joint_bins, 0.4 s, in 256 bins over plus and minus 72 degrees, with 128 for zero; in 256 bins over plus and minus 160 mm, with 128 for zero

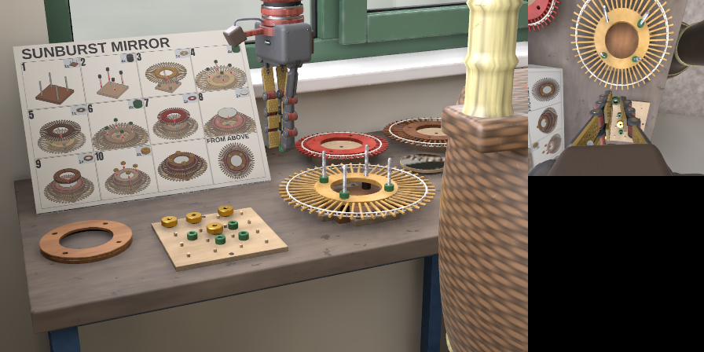R joints -32 15 42 97 1 25 107, 442 266 140, 0 1 -100, -97 -25 0, 14. Torso joints 320. Camera -647 569 474, 92 -23 -33, -25 -97 -3

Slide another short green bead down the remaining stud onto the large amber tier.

148 126 129 131 128 126 109 18 128
